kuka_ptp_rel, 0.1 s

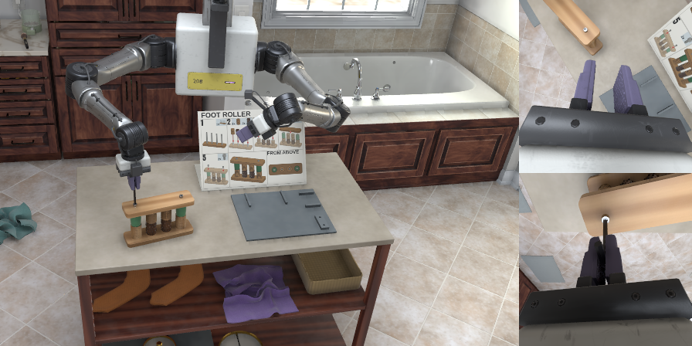R joints 93 39 -101 80 95 -81 -160, 615 -262 228, -1 1 -100, -35 94 1, 5. L joints 76 30 -56 85 114 -88 112, 554 78 381, -24 -69 -68, -85 48 -19, 26. Torso joints 379. Base. Camera 2155 -98 1281, -83 12 -54, 9 99 9

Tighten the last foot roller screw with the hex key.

R: GRIP(0.0)
